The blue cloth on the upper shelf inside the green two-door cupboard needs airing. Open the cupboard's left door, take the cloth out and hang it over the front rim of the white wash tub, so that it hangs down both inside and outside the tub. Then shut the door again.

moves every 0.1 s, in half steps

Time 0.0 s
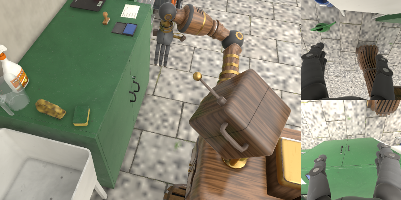C555 R523711473500600500476500403126t500425645i523574647m500574647r477574647e602686469 L456735257500600500525500597126t500576645i523426647m500426647r477426647e520635218

hold
Rr500503499
Rr500511495
Rr500517491
Rr500521487
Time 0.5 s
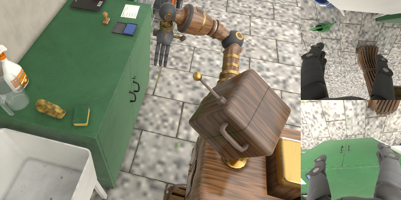C555 R523711473500600500476500403126t500425645i523574647m500574647r477586641e602686469 L456735257500600500525500597126t500576645i523426647m500426647r477426647e520635218

Rr500517489
Rr500511492
Rr500507494
hold
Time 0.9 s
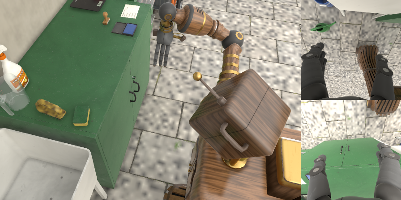C555 R523711473500600500476500403126t500424645i523574647m500574647r477600631e602686469 L456735257500600500525500597126t500576645i523426647m500426647r477426647e520635218

Rt500501500i500499500m500499500
R497506503497502500500t500509500i500491500m500491500
R492514506492508500500t500512500i500488500m500488500
R486526509483514500500t500511500i500489500m500489500
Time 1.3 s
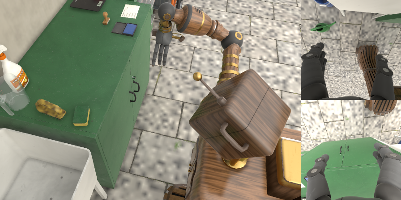C555 R522712473500600497473497404116t500432646i523565647m500565647r477602629e601687469 L456735257500600500525500597126t500576645i523426647m500426647r477426647e520635218

R480536512476518499500t500509499i500490499m500490499
R478546515473520499500t500507499i500489499m500489499
R478550515473522499500t500506500i500489500m500489500
R478554515473524499500t500507500i500488500m500488500
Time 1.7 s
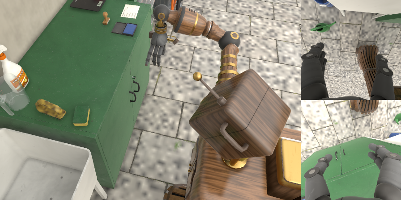C555 R517724476498597475457476413092t500441645i523551647m500551647r477602629e599688470 L456735257500600500525500597126t500576645i523426647m500426647r477426647e520635218

R478554518475526501500t500507500i500487500m500487500
R478554515473526502500t500509500i500488500m500488500
R479556513473524502500t500509500i500488500m500488500
R482558513473524502500t500510500i500488500m500488500
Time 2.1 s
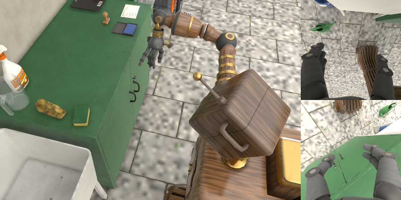C555 R512736479491589456442459430069t500450645i523536647m500536647r477602629e596691470 L456735257500600500525500597126t500576645i523426647m500426647r477426647e520635218

R483558512473524505500t500510500i500488500m500488500
R485558510473526505500t500510500i500488500m500488500e494546506
R485558510473526505500t500510500i500495500m500495500e494526500
R486558509476526505500t500511500i500496500m500496500e496528502
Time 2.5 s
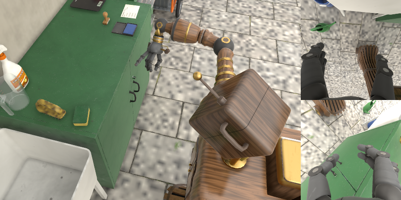C555 R508749481478578441432445453047t500461645i523525647m500525647r477602629e595698471 L456735258500600500525500597126t500576645i523426647m500426647r477426647e520635218

R487556507476526505500t500512500i500498500m500498500e503540500
R490556507475526506500t500512500e500520500
R492556509476528505500t500504499i500496499m500496499r500500501e500504500
R495552509476528505500t500511496i500490497m500490497r500497503e500504500
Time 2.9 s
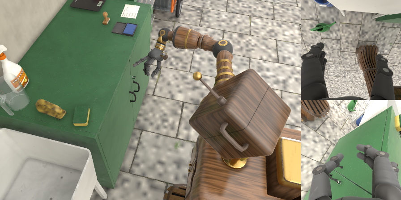C555 R506761482462565434427435479033t500471645i523522646m500522646r477603629e595703471 L456735257500600500525500597126t500576645i523426647m500426647r477426647e520635218

R496550507478528506500t500503499i500498500m500498500r500500501e504520498
R496550507479528505500t500510498i500496499m500496499r500497503e510522498
R496550504479530505500t500500502i500505502m500505502r500501499e511528497
R497548503479530505500e514534494
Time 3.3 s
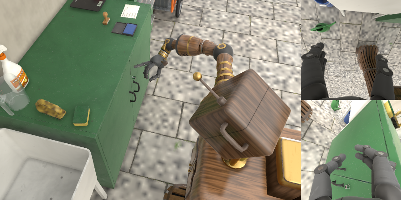C555 R505772484444551434428431507025t500477644i523520646m500520646r477600631e597708471 L456735257500600500525500597126t500576645i523426647m500426647r477426647e520635218

R497546503478530506500e521538492
R497548500480530506500i500502500m500502500r500503497e520540491
R497548497480530506500e521538490
R497546497480532506500e522538488
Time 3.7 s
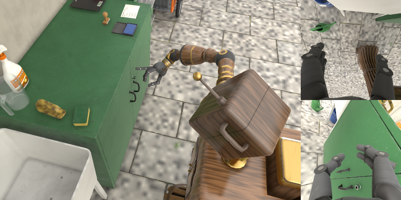C555 R504783484428538442436431535030t500475645i523522647m500522647r477600631e602717469 L456735257500600500525500597126t500576645i523426647m500426647r477426647e520635218

R497544497480532506500e525540485
R497544494480530506500e528542482
R498544493482532505500e524538484
R498544496482532505500e528540479
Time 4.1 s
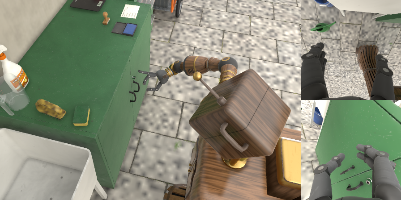C555 R503792483414527457450436559030t500475645i523523646m500523646r477600631e607726465 L456735257500600500525500597126t500576645i523426647m500426647r477426647e520635218

R498542493482532505500
R497542494482532505500
R500540494483532503500
R498540496483534503500
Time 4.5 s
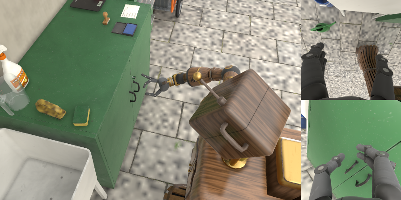C555 R502800482406520474467443575030t500475645i523523646m500523646r477600631e613736460 L456735257500600500525500597126t500576645i523426647m500426647r477426647e520635218

R498540496483532503500
R498538496482532505500
R497536494482532505500
R497536497482532502500
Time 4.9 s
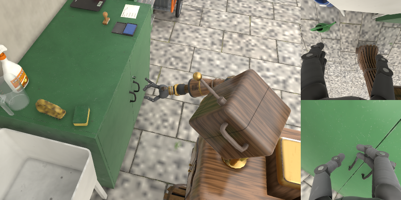C555 R502810482401514498492456589030t500475645i523523646m500523646r477600631e618747452 L456735257500600500525500597126t500576645i523426647m500426647r477426647e520635218

R496536499482532502500
R494536500480532503500
R492536503479530502500
R490534504479530502500
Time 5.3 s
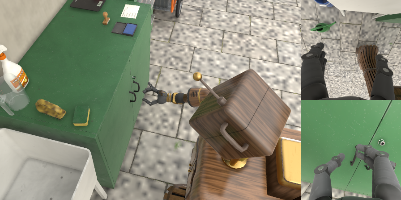C555 R500818483403514520515470594030t500475645i523523646m500523646r477600631e619758443 L456735257500600500525500597126t500576645i523426647m500426647r477426647e520635218

R489532506479530505500
R487534507478530506500
R485532510476528505500
R483530512477526503500
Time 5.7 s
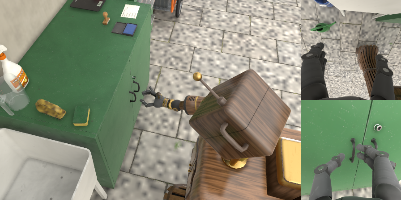C555 R498825485408515536534486593030t500475645i523523646m500523646r477600631e616768434 L456735257500600500525500597126t500576645i523426647m500426647r477426647e520635218

R485528510479524505500
R487522507485518505500
R490516504489512503500
R494510500493506502500
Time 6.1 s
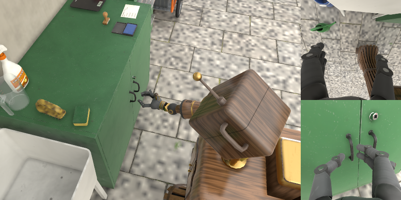C555 R495830486413517547548500588030t500475645i523523646m500523646r477600631e611774429 L456735257500600500525500597126t500576645i523426647m500426647r477426647e520635218

R499504499497502500500
R500500500
hold
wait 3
R501498501
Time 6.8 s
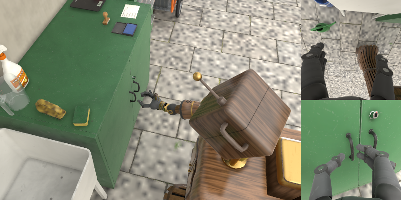C555 R494831486414518547548500588030t500475645i523523646m500523646r477600631e610774428 L456735257500600500525500597126t500576645i523426647m500426647r477426647e520635218

hold
R501498501
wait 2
R500502500
R500512500e499514499 L500510500e500512500
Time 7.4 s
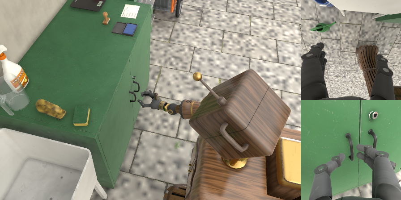C555 R495830487414518547548500588030t500475645i523523646m500523646r477600631e610774429 L456735257500600500525500597126t500576645i523426647m500426647r477426647e520635218

R500526500e499530499 L500528500e500528500
R500538500e499540499 L500540500e501540499
R500540500e500542500 L500538500e501540499
R500530500e501534501 L501530499e503532500
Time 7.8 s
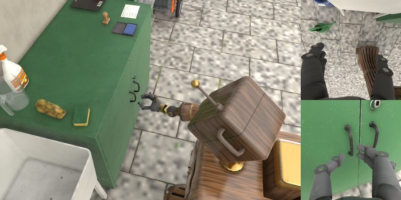C555 R494838487414518547548500588030t500475645i523523646m500523646r477600631e610782428 L456743257500600500525500597126t500576645i523426647m500426647r477426647e520643218

R500514500 L501514499
hold
hold
hold
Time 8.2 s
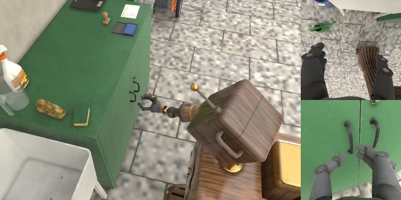C555 R494840487414518547548500588030t500475645i523523646m500523646r477600631e610784428 L456745257500600500525500597126t500576645i523426647m500426647r477426647e520645217

hold
R485498510
R469494521
R457494525
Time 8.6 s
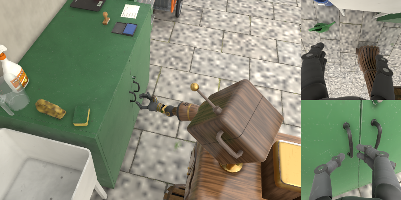C555 R490839490414517547548500588030t500475645i523523646m500523646r477600631e607784429 L456745257500600500525500597126t500576645i523426647m500426647r477426647e520645217

R454496528t500504499i500496500m500496500r500502498
R460494525t500506498i500497499m500497499
R472496518t500504500i500497500m500497500
R486498509t500505499i500497499m500497499r500502498
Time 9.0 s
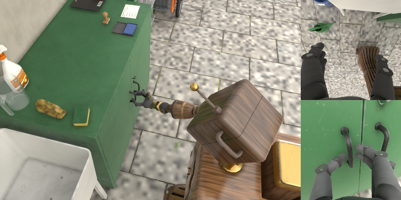C555 R482839494414517547548500588023t500479644i523520646m500520646r477599632e598786430 L456745257500600500525500597126t500576645i523426647m500426647r477426647e520645217

Rt500510497i500492498m500492498r500499500
Rt500502500i500499500m500499500r500503497
Rt500501501i500499501m500499501
Rt500501502i500498502m500498502
Ri500497501m500497501
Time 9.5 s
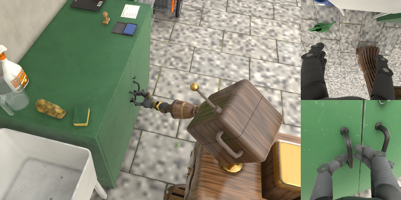C555 R482839494414518547548500588015t500483644i523516646m500516646r477598633e598786430 L456745257500600500525500597126t500576645i523426647m500426647r477426647e520645217

Rt500504500i500495500m500495500r500505496
Rt500505500i500494500m500494500
Rt500505500i500495500m500495500
Rt500505500i500495500m500495500
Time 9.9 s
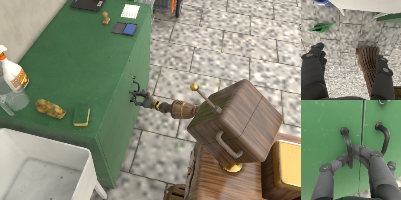C555 R482839494414518547548500588005t500488645i523510647m500510647r477601631e598786430 L456745257500600500525500597126t500576645i523426647m500426647r477426647e520645217

Rt500505500i500494500m500494500
R501500499t500505500
R514500494500502500500t500506498i500495498m500495498r500500499
R532498489t500514492i500490494m500489494r500498502
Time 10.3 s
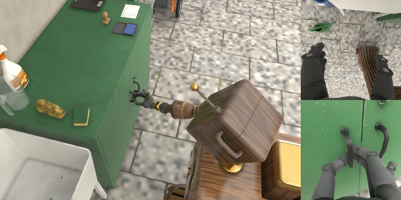C555 R483839494414518548549500587000t500491646i523505647m500506647r477601631e599786430 L456745257500600500525500597126t500576645i523426647m500426647r477426647e520645217

R553500482500502500500t500516491i500490494m500488493r500494505 L501498501
R571500471500504500500t500525484i500484491m500481489r500494505
R587498461500504500500r500493505
R596498454501504501500t500523486i500487493m500481490r500494504
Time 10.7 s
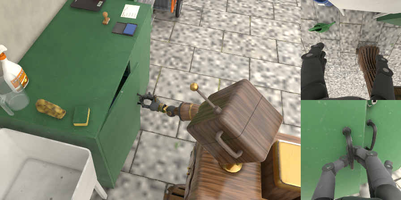C555 R497839488415518550551500586000t500496642i523495641m500506646r477594636e612782430 L456745258500600500525500597126t500576645i523426647m500426647r477426647e520645218

R595498447501504501500i500491495r500496503
R590498442501504501500m500477488r500494504
R586498438501506501500i500499500
R583500433500506500500m500475487r500498501
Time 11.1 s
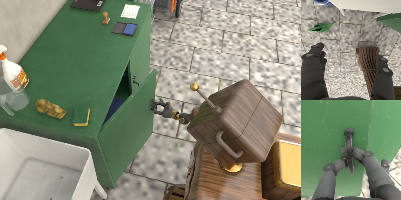C555 R517839475417518553554500584000t500499641i523487637m500509647r477587641e630774425 L456745257500600500525500597126t500576645i523426647m500426647r477426647e520645218

R580500430500504500500r500499500
R577500427501504501500i500499500r500499500
R573500423501504501500r500497502
R570500418500504500500r500495502
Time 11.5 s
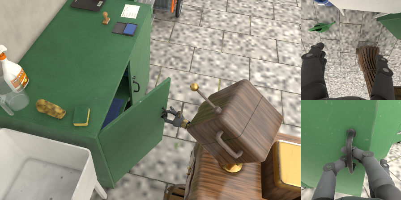C555 R534839459419518557557500582000t500498642i523487637m500509647r477585642e643769415 L456745257500600500525500597126t500576645i523426647m500426647r477426647e520645218

R566500416500504500500r500496502
R560500416t500520487
R552500422499502501500r500497501
R543500431499502501500
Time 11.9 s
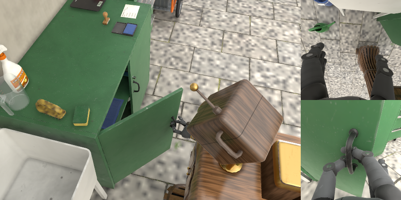C555 R547838440422518559560500580000t500498642i523486637m500508647r477581644e652766396 L456745257500600500525500597126t500576645i523426647m500426647r477426647e520645218

R535502445r500497501
R527502457500500500500r500498501
R522502468500500500500
R518502475m500476488
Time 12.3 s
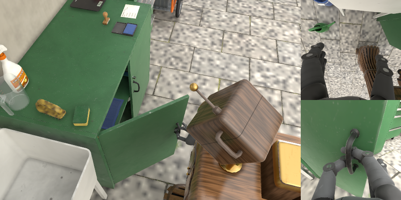C555 R552838430423517561562500578000t500497642i523486637m500508647r477578645e654765384 L456745257500600500525500597126t500576645i523426647m500426647r477426647e520645218

Rt500512492i500508503m500484492r500506497
R508502497t500493500i500523508m500501498r500514492
Rt500481502i500532509m500512500r500522486
Rt500480502i500528506m500514500r500518488
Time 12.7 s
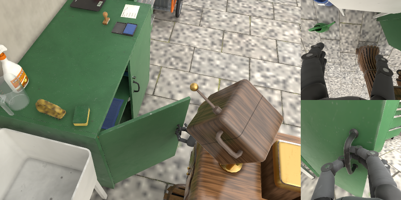C555 R554838428423517561562500579001t500491643i523504644m500509645r477590638e655764382 L456745257500600500525500597126t500576645i523426647m500426647r477426647e520645218

Rt500481502i500518503m500513501r500513491
Rt500491501
R499500501500500500500t500497500
hold
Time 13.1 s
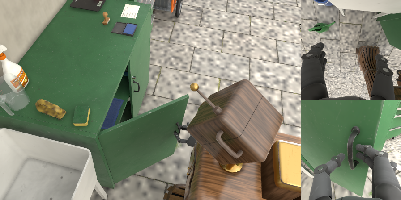C555 R554839428422517561561500579029t500475645i523522646m500522646r477602630e655764382 L456745257500600500525500597126t500576645i523426647m500426647r477426647e520645218

Rt500501500
Rr500502498
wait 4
R500500497
hold
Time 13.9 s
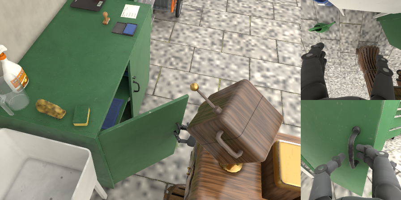C555 R554839428422517561561500579028t500476645i523522646m500522646r477601631e655764382 L456745257500600500525500597126t500576645i523426647m500426647r477426647e520645218

R500500500
hold
hold
R517502488
R535504478t500496500i500505500m500504500
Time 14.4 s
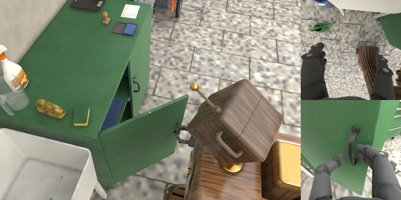C555 R556839427422517561562500579029t500476645i523522646m500522646r477601631e655764381 L456745258500600500525500597126t500576645i523426647m500426647r477426647e520645218

R548510482503498503500t500494500i500506500m500506500
R552512500507496507500
R559514531512488511500
R560514559515478514500
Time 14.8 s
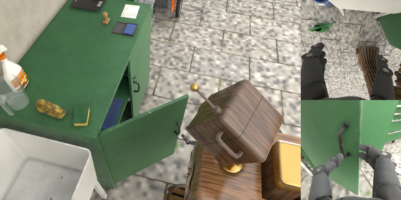C555 R568842429417509556556498583039t500471645i523528647m500528646r477601631e656761384 L456745257500600500525500597126t500576645i523426647m500426647r477426647e520645218

R544512572510470510500
R526506577504466501500
R505502579501466493500
R488500580498466487500
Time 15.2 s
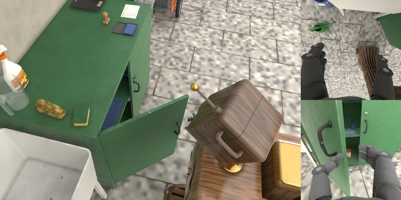C555 R573843444407507535535496594040t500470645i523528647m500528646r477601631e654759408 L456745257500600500525500597126t500576645i523426647m500426647r477426647e520645218

R474494580498466487500
R461486579500468489500
R451478575501466490500
R445474569501466493500
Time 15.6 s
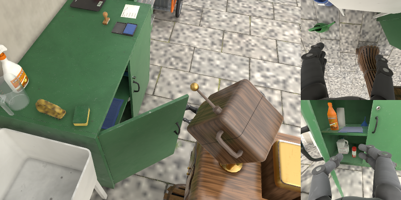C555 R565840461402516509508494599040t500470645i523528647m500528646r477601631e645752432 L456745258500600500525500597126t500576645i523426647m500426647r477426647e520645218

R441476562500466492500
R441480557498468487500
R433482553500470483500
R428484544501470482500
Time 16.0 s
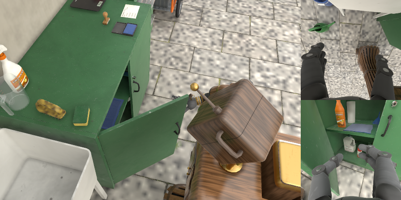C555 R549835475405526481479496598040t500470645i523528647m500528646r477601631e632748447 L456745257500600500525500597126t500576645i523426647m500426647r477426647e520645218

R421492522501468487500
R419500492500468494500
R427510455496470502500
R442520428492474509500
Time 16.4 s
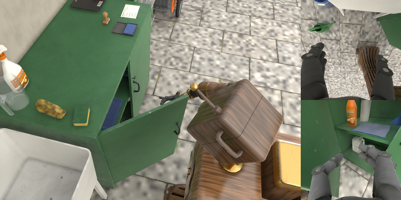C555 R532837469413528459457498590040t500470645i523528647m500528646r477601631e622756450 L456745258500600500525500597126t500576645i523426647m500426647r477426647e520645218

R451522418490478513500
R458520422492480512500
R473512438493486507500
R489506454496494504500
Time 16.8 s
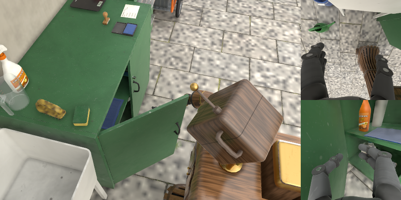C555 R524840454417518447446500584040t500470645i523528647m500528646r477601631e617770442 L456745258500600500525500597126t500576645i523426647m500426647r477426647e520645218

R508502463499502501500
R520502467500508500500
R523500461500512500500
R523498450500516500500
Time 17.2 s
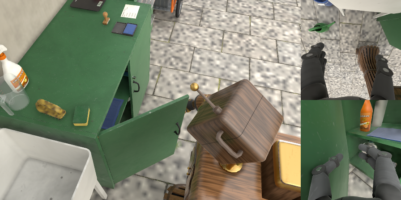C555 R528840445414518453452500588040t500470645i523528647m500528646r477601631e624767439 L456745258500600500525500597126t500576645i523426647m500426647r477426647e520645218

R522498436500518500500
R519500427500520500500
R515500429499520501500
R511498433499520501500
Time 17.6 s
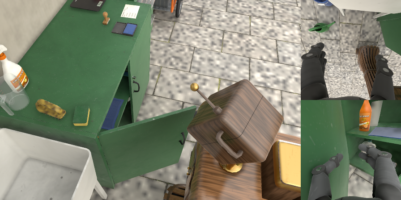C555 R532840430407517467466500594040t500470645i523528647m500528646r477601631e636764432 L456745257500600500525500597126t500576645i523426647m500426647r477426647e520645218

R507498438500518500500
R506500442500516500500
R503500448500514500500
R503498453500514500500
